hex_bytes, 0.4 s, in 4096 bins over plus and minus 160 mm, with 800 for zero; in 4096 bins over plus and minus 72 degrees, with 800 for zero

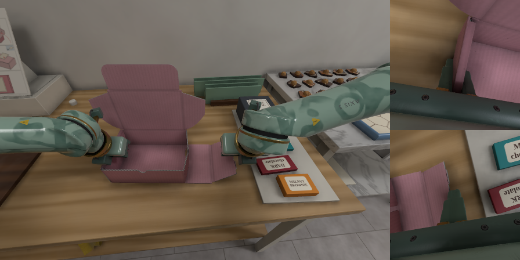R 119 364 284, 2 88 47, 100 -2 -1, 0. L -240 402 307, 0 90 45, 100 1 -1, 9. Base. Head -8 44. Camera 1221, 0 69 72, 100 1 0

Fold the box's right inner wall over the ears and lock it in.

87F6627B399B8008D5FFF7FD7FA7FF800800800FFF801805801800800
